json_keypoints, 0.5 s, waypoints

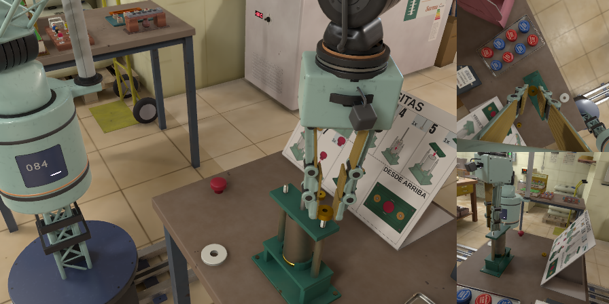R 912 367 245, 0 0 -100, -58 -82 0, 27. Camera 1270 -22 703, -71 41 -58, 51 86 -1
{"arm": {"points": [912.1, 367.0, 364.9, 925.7, 385.7, 244.8, 898.8, 347.7, 244.9]}}

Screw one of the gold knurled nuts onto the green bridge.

{"arm": {"points": [912.5, 367.8, 356.4, 923.8, 383.5, 236.3, 901.1, 351.5, 236.4]}}
